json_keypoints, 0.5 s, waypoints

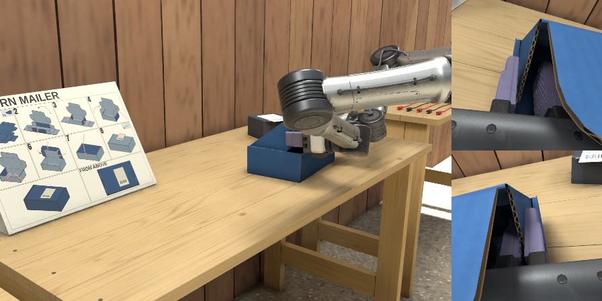R 523 -78 118, 100 -5 -7, -5 -100 -4, 2. L 505 146 120, 100 -1 -9, -1 -100 3, 20. Camera -43 1379 451, 51 -82 -26, -85 -52 0
{"right": {"points": [403.9, -71.9, 126.6, 524.0, -66.9, 118.4, 522.8, -89.0, 117.4]}, "left": {"points": [385.2, 147.8, 130.7, 504.6, 126.4, 120.9, 504.9, 166.4, 119.7]}}

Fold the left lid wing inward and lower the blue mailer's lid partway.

{"right": {"points": [404.0, -71.4, 125.6, 524.1, -68.4, 117.4, 522.9, -88.3, 116.6]}, "left": {"points": [384.1, 233.5, 165.2, 487.0, 182.4, 122.3, 500.9, 230.3, 128.2]}}
